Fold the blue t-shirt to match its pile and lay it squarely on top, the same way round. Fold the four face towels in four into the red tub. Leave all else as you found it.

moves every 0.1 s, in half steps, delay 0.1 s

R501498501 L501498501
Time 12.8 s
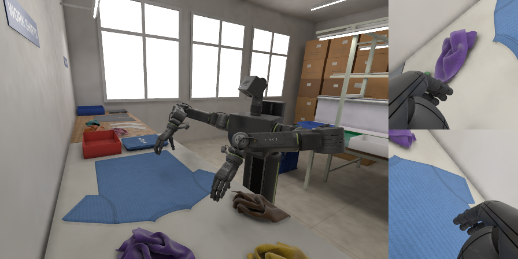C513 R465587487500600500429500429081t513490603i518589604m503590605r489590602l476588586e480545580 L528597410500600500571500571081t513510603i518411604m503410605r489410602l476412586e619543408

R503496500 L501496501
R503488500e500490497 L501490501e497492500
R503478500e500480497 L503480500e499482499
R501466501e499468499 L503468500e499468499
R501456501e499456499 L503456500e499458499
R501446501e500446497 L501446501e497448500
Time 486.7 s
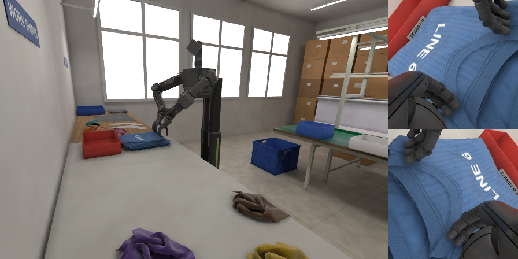C513 R423607662512598513436518425033t512517605i517562606m503562605r490562602l476564592e410516731 L441607628517598503597483516033t513483605i518438606m503438605r489437602l477436592e488528569

hold
hold
L503498500
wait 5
R501502499 L503502500
R501504499 L501506501
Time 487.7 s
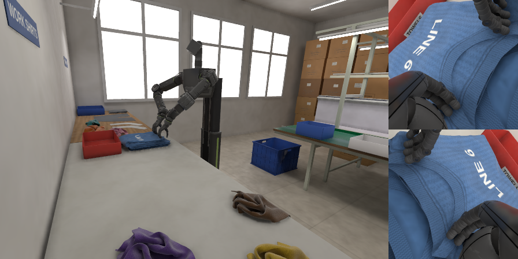C513 R423608662511598513436517425033t512517605i517562606m503562605r490562602l476564592e410517731 L441608628517598503597482516033t513483605i518438606m503438605r489438602l477436592e489528570

R501506499 L501508501
R501506501 L503508500
R504504501 L504504501
R507504504 L509502503
R511502505 L511502505
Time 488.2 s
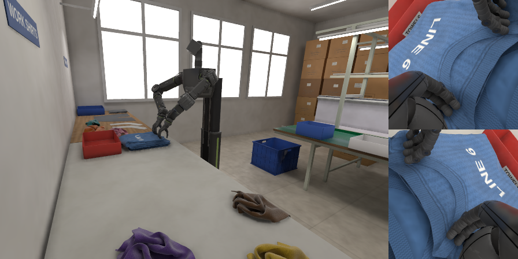C513 R423610662511598513436517425033t512517605i517562606m503562605r490562602l476564592e411518730 L441610628517598503597483516033t513483605i518438606m503438605r489438602l477436592e489529570

R516502507 L516502507r501500500
R519500510 L517502508
R519500510 L519500510
R519500510 L519500510
R519500510 L519500510e499500501
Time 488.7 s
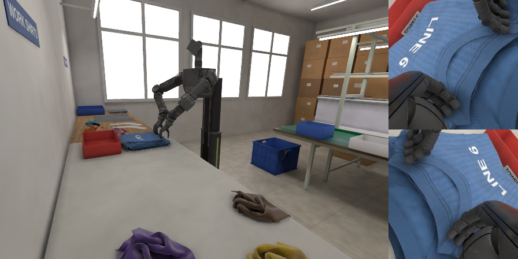C513 R426610663511599513436517425033t512517605i517562606m503562605r490562602l476564592e412519732 L444610630517598503597483516033t513483605i518438606m503438605r490438602l477436592e490530570

R517500508 L517502508
R513500507 L513502507r499500500
R510500504 L510500504
hold
R504500501
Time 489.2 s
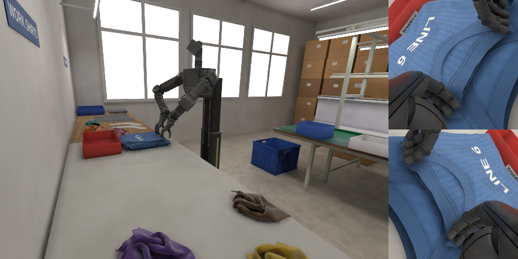C513 R428610665511599513436517425033t512517605i517562606m503562605r490562602l476564592e412520733 L446610631517598503597483516033t513483605i518438606m503438605r489438602l477436592e490531571

hold
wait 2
L503500500500500503500
R500500500494500506500 L503502500499500513500
R500502500489500512500 L506504500496500524500
R501504501485500513500e512512514 L508506500496500527500
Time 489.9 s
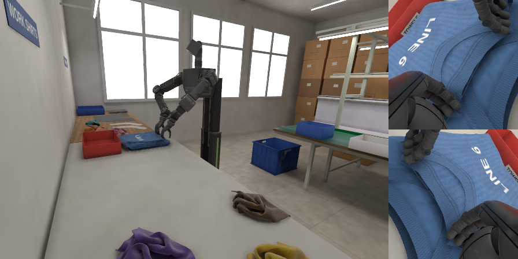C513 R428611665509599511436514425033t512517605i517562606m503562605r490562602l476564592e413520734 L446611631512599502598488516033t513483605i518438606m503439605r489438602l477436592e491532570

R504506501485500513500 L508506500496500524500
R504506501487500510500 L507506501498500517500
L504506501497500511500
R503504500496500504500
hold
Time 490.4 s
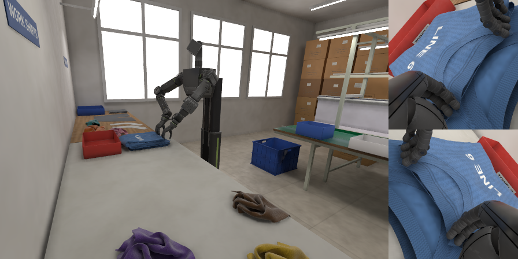C513 R428612665503600503435504424033t512517605i517562606m503562605r490562602l476564592e415522736 L447612631500600500599500517033t513483605i518438606m503439605r489438602l477436592e495535571

hold
hold
Lm500499500
hold
L501500499
Lm500500501
hold
hold
hold
Lm500499500
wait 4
Rm500500501
hold
Lm500499500
hold
hold
R500500500 L500500500
R499500499m500501500 L499502499
R499502499
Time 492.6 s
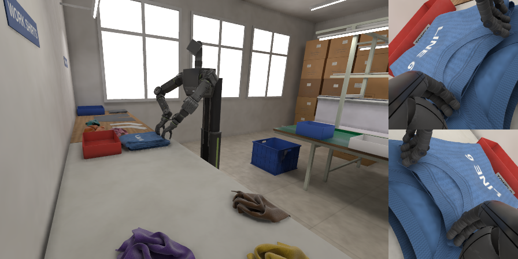C513 R428612665502600503435503424032t512517605i517562606m503561606r490562602l476564592e415523736 L446612631500600500599500517033t513483605i518438606m503438605r489438602l477436592e495535571

R499504499t500503500i500497500m500498500r500497500l501497500 L501504499t500497500i500503500m500501501r500503500l500501500
R501504501t501505499i500497499m500498499r500493500l501492500 Lt500495499m500500501r500506500l500506500
R504502504t500502500i500497500m500498500r500498500l500498500 L506504500t500498500m500501501r500502500l500501500
R506502506t500502500r500495500l500495500 L508504500t500498500i500502500r500505500l500505500
R509500505t500506499i500496499m500499500r500496500l500497500 L510502501500500500500t500494499i500504499m500502500r500504500l500504500
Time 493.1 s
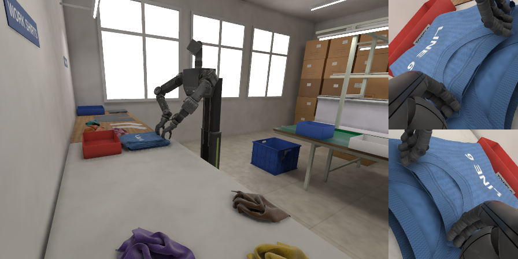C513 R428612665502600503435503424027t513520604i517559605m503559605r490558602l477559592e415523736 L446612631499600500599501516028t513480604i518440606m504440605r489442602l477439592e495535571

R509500505t500504500i500496500m500496500r500496500 L513502501t500496500i500505500m500505500
R509500505t500504500i500496500m500495500 L513502501t500497500
R506500506
Rt500505499i500498499m500499500r500497500l500497500 Lt500499500i500502500m500501500r500503500l500503500
Rt500500501i500499500m500499500r500501500l500500499 Lt501492498i500505498m500502499r500504500l500504500
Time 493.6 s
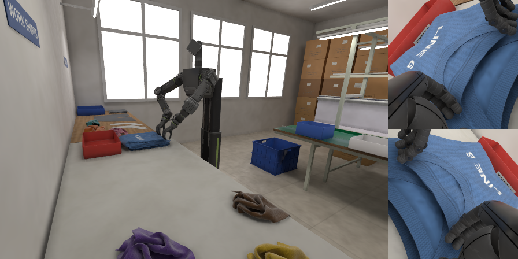C513 R429613666502600503435504424018t513525604i517555605m503555605r490554602l477556592e416523737 L447613631499600500599501516020t513476604i518445606m504443605r489446602l477444592e496536571

Rt500504499i500497499r500496500l500496500 Lt500501500i500502500m500501500r500501500l500501500
Rt501508498i500494499m500497499r500496500l500496500 Lt500495499i500504499m500502500r500502500l500503500
Rt500498500i500501500m500499500r500501500l500502500 Lt501491497i500506498m500504499
Rm500501500 Lt501485495i500508497m500505499r500502500
Ri500504501m500501501l500504500 Lt500504501i500498501m500499500r500497500l500497499
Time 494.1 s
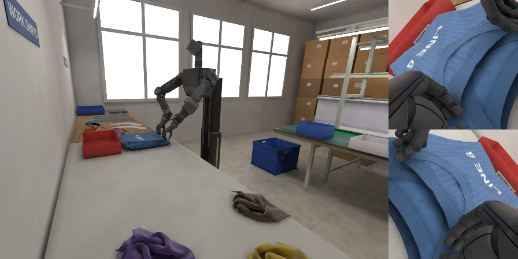C513 R429613666502600503435504424013t513527604i517553605m503553605r489553602l477555592e416523737 L448613631499600500599501516004t514465601i518453603m503445604r489450602l477449592e496536571

Lt499510503i500492502m500501501r500496500l500495500
Rt500499500 L503500500
Li500496501l500498500
Lm500501501
hold
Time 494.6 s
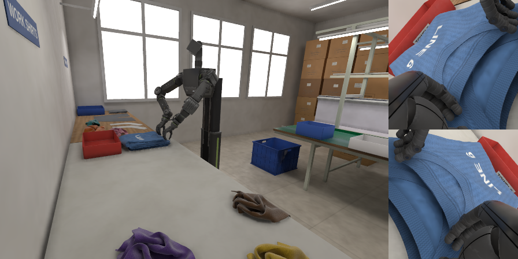C513 R429613666502600503435504424017t513524604i517554605m503554606r489554602l477556592e416523737 L448613631499600500599501516017t513475604i518446605m503446605r489446602l477444592e496536571

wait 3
Li500499500
Lm500499500
Rt500499500i500501500m500502500r500502500l500501500 Lt500501500i500498500r500499500l500499500
R500490497499500501500 L500490500m500498500l500498500
R498476496497500503500l500502500 L496476502500500503500m500498500e491488495
R494468492496500504500t500498500i500502500m500502500r500502500l500502500 L493468502499500504500t500502500i500498500m500496500r500498500l500498500e490484493
R494468489496500504500m500501500r500501500 L490466502500500506500i500499500m500499500l500499500e489484495
R493474485496500504500t500498500i500502500m500501500r500501500l500502500 L487472502500500506500t500502500i500498500m500498500r500498500l500498500
R490480482494500503500m500501500r500501500 L484480502500500506500i500499500l500499500
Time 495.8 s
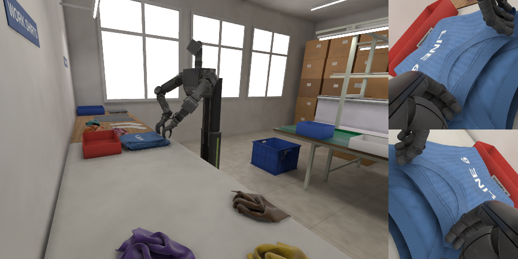C513 R428608664500600501435500424022t512522604i518557605m503557606r489557602l477559592e415521738 L446608631497600500599503516022t513478604i518444605m503443605r489443602l477442592e494534570

R487486479494500503500t500499500i500501500 L480486500499500507500t500502500i500498500r500498500l500498500
R485490475496500504500t500499500i500501500m500501500r500501500l500501500 L477490500i500499500l500499500
R484492473496500504500t500498500i500501500m500501500r500501500l500501500 L476492499499500507500i500499500m500499500l500499500
R482494475496500504500i500501500r500501500 L477494498l500499500
R483504481496500504500 L480502495499500507500
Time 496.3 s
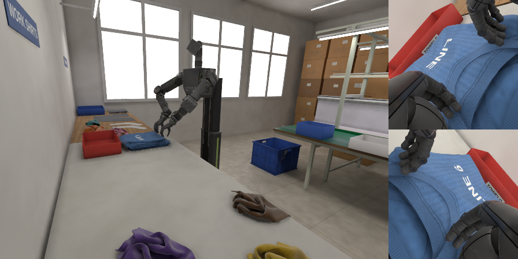C513 R424606660498600498435497424025t512521604i518558605m503558606r489558602l477560592e414521736 L442606631493600499598507516025t512479604i518442605m503442605r489441602l477440592e493533570

R483516486496500504500e497508486 L483516492499500507500
R489520492496500504500e498508487 L489520492
L494514494
hold
hold
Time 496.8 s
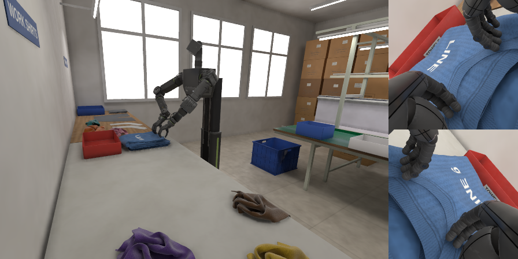C513 R421608657495600495435493424026t512520604i518558605m503558606r489559602l477560592e414522734 L438608630490599498598510516025t512479604i518442605m503441605r489441602l477439592e493534571

hold
R503506500 L503506500
R501512501 L504512498
R501518501 L504518498
R501518501 L506518497
R503514500 L506516500
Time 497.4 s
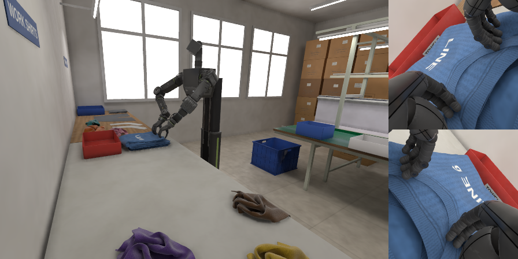C513 R421610657495600495435493424026t512520604i518558605m503558606r489559602l477560592e415524734 L438610630490599498598510516026t512479604i518442605m503441605r489441602l477439592e494535572

R503512500 L506512500
L503508500
hold
Rm500501500 Lr501500500
Rt501502500i500498500m500499500r500498500l500498500 Lt500499500i500502500m500503500r501502500l500502500
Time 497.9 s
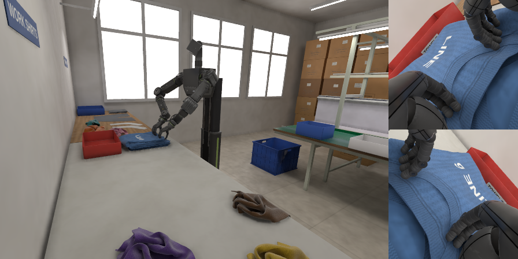C513 R421612657495600495435493424026t512520604i518558605m503558605r489559602l477560592e415524733 L439612630490599498598511516026t512479604i518442605m503441605r489441602l477439592e494536572

Rt501505499i500497499r500494500l500494500 Lt501494499i500503499m500501500r500506500l500506500
Rt501512497i500494498m500496499 Lt501488497i500507498m500503499
Rt502517496i500491498m500495499 Lt502482495i500510498m500505499
L503502500
R501502501m500496499r500498500l500499500 L503502500r500503500l500502500
R500502500t500506498i500495499m500495499r500497500l500497500 Lt500496499i500503499m500504500r500504500l500503500
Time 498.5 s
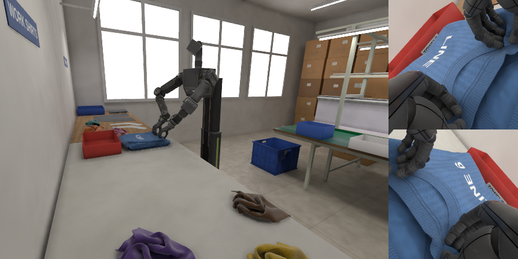C513 R421612657495600495435493424006t514535601i518551604m503555604r489553602l476555592e415525733 L439612630490599498598511516002t514462600i518451603m503445604r489446602l477445592e494536573

Ri500495499m500495499r500496500 L500502500t500497499i500503499m500504499r500505500l500504500
Rt500505499l500497500 Li500504499
Ri499495499m500495500r500497500l501498500 Lt498512504i500495502m500498501r500500499l500499500
Rt500505498l501498500 Li500495502m500499502r500497500l500496500
Rt500506498i500495499m501494499r500497500l500497500 Lt499510504i500497502r500499500l500498500
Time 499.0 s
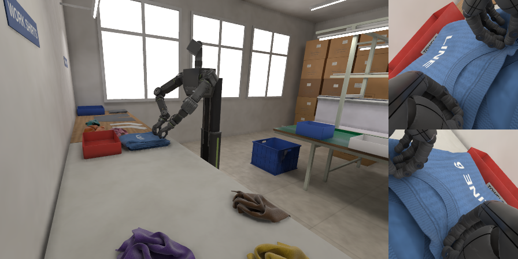C513 R421612657495600495435493424000t514537601i517548604m503552605r489549603l477551592e415525733 L438612630490599498598510516007t513468603i518450605m503448604r489448602l477447592e494536573

Rt500506498i500495499r500497500 Lt500502501i500499500m500498501r500503500l500503500
R501504501l500498500 Lt501492498i500504499m501500500
Rm500495499r500497500l500498500 Lt502484495i499507497m500502499r500504500
Lt502484494i499508497m500503499
Rt500506498i500495498m500495499l500498500 Lt501490496
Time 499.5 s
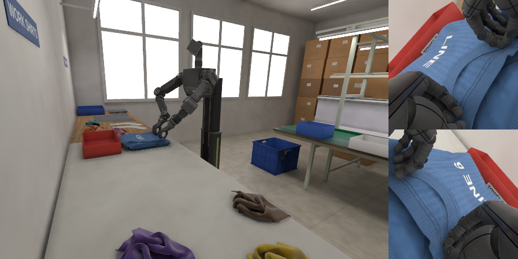C513 R421612657495600495435493424000t514539601i517546604m504549605r489546603l477547592e415525733 L438612630490599498598510516000t514461601i517453604m504449604r489451602l476450592e494536573

R501502501r500498499 L501502499i500505499m500502500l500501500
Ri500494498
R500504500t501507497 L500500500t499508504i501500502m500501502
Rm500495498l500499500 Lm500502502
Rr500499500 Li500500501
Lt501498500i500502499m500499500r500505500l500504500
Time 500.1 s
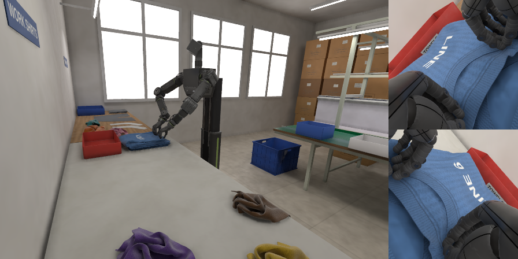C513 R421612657495600495435493424000t514540601i518546604m503546604r489544602l476545592e415525733 L438612630490599498598510516002t512467604i518453605m504452605r489452602l476451592e494536573

Ri499494498r500499500 Lt501489496i499506497m500502499r500505500l500505500
Lt502483493i499509496m500503498r500505500
hold
L503502500
hold
Rr500499500
hold
Rm500499500
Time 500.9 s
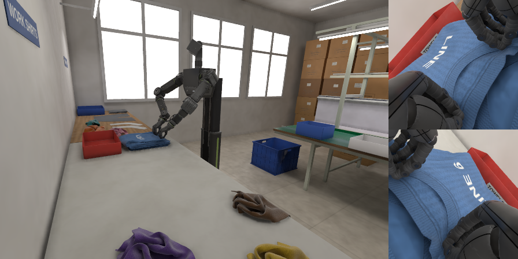C513 R421612656495600495435493424000t513540601i517546604m503544603r489544602l476545592e415525733 L438612630490599498598510516000t511460602i517455604m503454603r489457602l476456592e494536573

R501502501
R501498501 L503496500
R501492501i500493498l500499500 L503492500e493492496
R503486503t501507498m500499500 L503486500
R506482503 L504482501
R510478504t501507497m500498500r500499500 L509478503
R511476505t501508497i499492497r500498500l500499500 L511476505t501502503i501503501m500502502r500504500l501504500
